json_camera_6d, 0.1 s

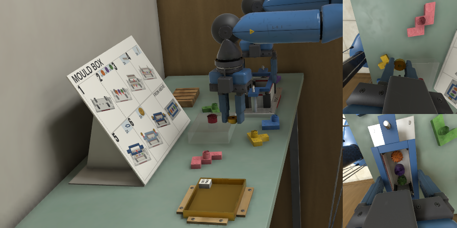R 266 -108 1739, 10 94 32, -96 1 29, 85. L 155 8 1428, 10 94 33, -90 -6 44, 29. Base. Camera 565, -10 -94 -32
{"right": {"position": [0.266, -0.108, 1.739], "rotation": [-0.273, 0.335, -0.902, -0.956, 0.007, 0.292], "gripper": 0.085}, "left": {"position": [0.155, 0.008, 1.428], "rotation": [-0.434, 0.336, -0.836, -0.895, -0.057, 0.442], "gripper": 0.029}, "base": [0.000, 0.000, 0.000]}

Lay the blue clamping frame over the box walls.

{"right": {"position": [0.266, -0.101, 1.741], "rotation": [-0.272, 0.338, -0.901, -0.957, 0.006, 0.291], "gripper": 0.076}, "left": {"position": [0.155, 0.008, 1.428], "rotation": [-0.435, 0.335, -0.836, -0.895, -0.058, 0.442], "gripper": 0.026}, "base": [0.000, 0.000, 0.000]}
